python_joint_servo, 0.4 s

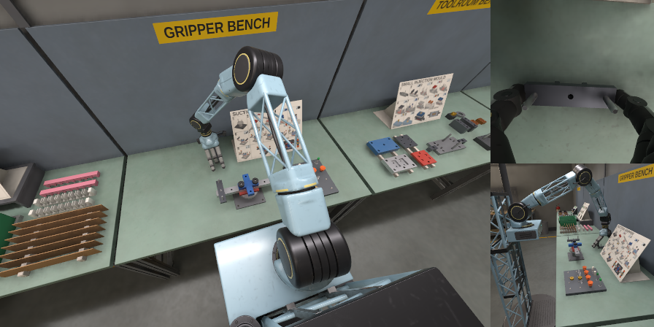R joints 3 60 26 90 -45 45 -131, 765 144 23, -1 -14 -99, -100 3 1, 115, tips 0 -73 176, 30 121 160, 0 66 178, -30 118 163. Torso joints 630. Base. Head -17 54. Camera 10 182 922, 56 -17 -81, -29 -96 0
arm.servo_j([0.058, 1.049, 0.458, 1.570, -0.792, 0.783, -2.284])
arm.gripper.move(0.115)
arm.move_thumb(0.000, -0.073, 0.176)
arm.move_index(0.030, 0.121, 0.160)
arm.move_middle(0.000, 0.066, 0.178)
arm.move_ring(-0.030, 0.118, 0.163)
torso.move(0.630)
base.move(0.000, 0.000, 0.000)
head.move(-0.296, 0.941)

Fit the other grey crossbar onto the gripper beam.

arm.servo_j([0.079, 1.000, 0.482, 1.610, -0.778, 0.806, -2.242])
arm.gripper.move(0.099)
arm.move_thumb(0.000, -0.048, 0.177)
arm.move_index(0.030, 0.109, 0.169)
arm.move_middle(0.000, 0.031, 0.176)
arm.move_ring(-0.030, 0.110, 0.169)
